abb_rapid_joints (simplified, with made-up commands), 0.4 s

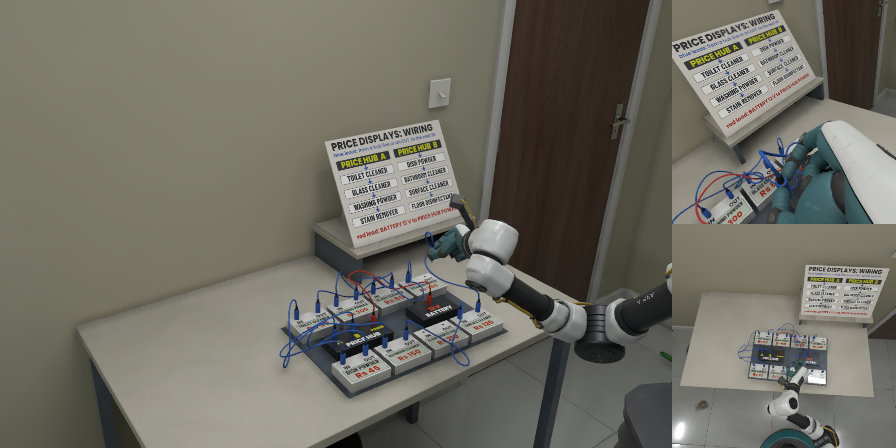R joints 18 32 114 -22 -101 116, 469 -495 246, 70 -29 -66, -35 -93 4, 2, tips 18 34 106, 19 57 108, 7 45 63, -10 43 56, -22 41 51. Torso joints 350. Base. Camera 562 782 899, 8 -90 -42, -99 -10 2
MoveAbsJ [17.8,31.7,114.3,-22.3,-101.3,115.8], v10, fine, tool0;
g_MoveTo 1.9;
Set_thumb [18.5,34.1,106.3];
Set_index [19.1,57.1,107.6];
Set_middle [6.8,44.9,62.8];
Set_ring [-10.1,43.2,55.6];
Set_little [-21.8,41.3,51.1];
Set_torso [350.3];
Set_base [0.0,0.0,0.0];

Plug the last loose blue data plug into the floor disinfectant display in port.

MoveAbsJ [18.3,30.8,114.2,-23.1,-101.3,115.0], v30, fine, tool0;
g_MoveTo 0.0;
Set_thumb [18.9,39.2,104.3];
Set_index [20.0,51.3,103.9];
Set_middle [6.8,44.5,62.8];
Set_ring [-10.2,43.6,55.3];
Set_little [-21.2,40.8,51.8];
Set_base [-0.3,0.2,0.0];
